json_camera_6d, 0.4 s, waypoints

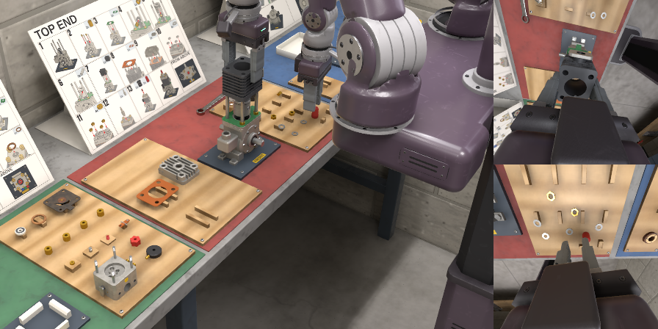R 156 -149 1629, -2 80 59, 43 -53 73, 25. L -8 -198 1434, -1 80 60, 81 36 -46, 58. Base. Camera 1771, 2 -80 -59
{"right": {"position": [0.156, -0.149, 1.629], "rotation": [-0.901, -0.270, 0.338, 0.432, -0.529, 0.730], "gripper": 0.025}, "left": {"position": [-0.008, -0.198, 1.434], "rotation": [0.579, -0.482, 0.657, 0.815, 0.357, -0.457], "gripper": 0.058}, "base": [0.000, 0.000, 0.000]}

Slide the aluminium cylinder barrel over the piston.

{"right": {"position": [0.156, -0.149, 1.629], "rotation": [-0.901, -0.270, 0.338, 0.432, -0.529, 0.730], "gripper": 0.025}, "left": {"position": [-0.009, -0.165, 1.458], "rotation": [0.580, -0.483, 0.656, 0.815, 0.359, -0.455], "gripper": 0.045}, "base": [0.000, 0.000, 0.000]}
